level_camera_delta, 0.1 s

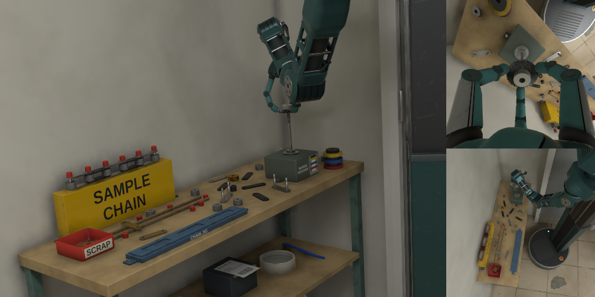R 162 356 1978, 0 100 0, -53 0 -85, 53, tips 0 -32 152, 33 19 152, -30 17 152. Base. Camera 571, -2 23 97, 100 8 0

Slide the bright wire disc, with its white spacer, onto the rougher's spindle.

R501505500500500500485t500512496i483490494m517490493 B500500500
